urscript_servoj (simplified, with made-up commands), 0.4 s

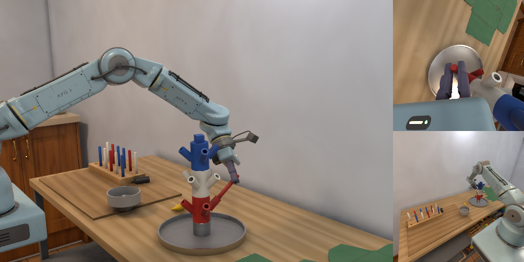R joints 13 59 -8 69 -57 66 -142, 652 -306 159, -13 -61 -78, -73 -48 49, 10. Torso joints 583. Base. Camera -105 -1153 521, 58 79 -20, 80 -60 -3
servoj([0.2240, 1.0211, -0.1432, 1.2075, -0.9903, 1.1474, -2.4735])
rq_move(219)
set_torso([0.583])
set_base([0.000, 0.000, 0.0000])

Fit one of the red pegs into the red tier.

servoj([0.2229, 1.0226, -0.1448, 1.2068, -0.9898, 1.1488, -2.4728])
rq_move(172)
set_base([0.000, 0.000, -0.0001])
